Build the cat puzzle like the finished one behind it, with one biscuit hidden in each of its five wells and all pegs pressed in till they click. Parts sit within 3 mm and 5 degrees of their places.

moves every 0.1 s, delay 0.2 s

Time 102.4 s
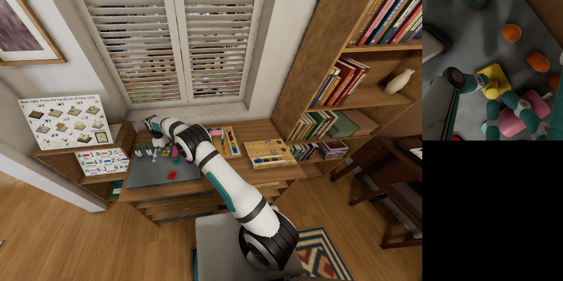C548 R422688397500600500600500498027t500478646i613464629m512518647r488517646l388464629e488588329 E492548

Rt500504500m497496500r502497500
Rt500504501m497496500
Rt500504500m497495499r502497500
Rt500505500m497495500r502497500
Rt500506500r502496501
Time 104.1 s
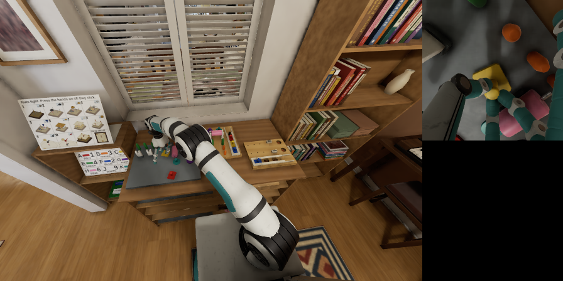C548 R422688397500600500600500498013t500486647i600468639m508512647r491512646l400467639e488588329 E492548

R512458499i495501503l506502504
R523453499
R535457498500499500500i497501502l505502502
R544465497500498500500i496501502l503501501
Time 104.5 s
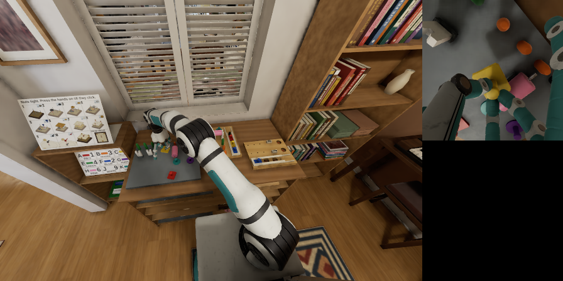C548 R426674397500600500600500498013t500486647i593470643m508512647r492512646l407470643e491581327 E492548

R550473497500498500500t500517490m491485490r509488491l502501501
R553481497499498500500t500519488i498501501m490484489r510487490
R555487497499497499500t500521486m488482487r511485488
R556491498500497499500
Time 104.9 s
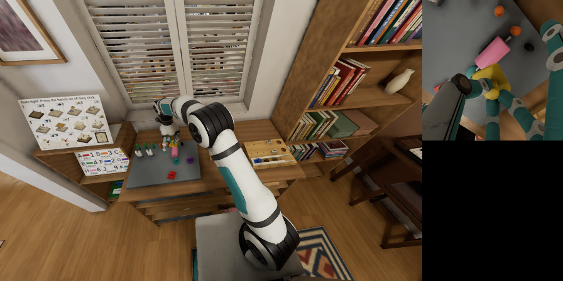C548 R444660397499600501600501501013t500486647i589471645m508512647r492512646l410471645e502563322 E492548

R557495498500498499500
R558497497500498500500
R558499497499498500500
R557499497500498499500
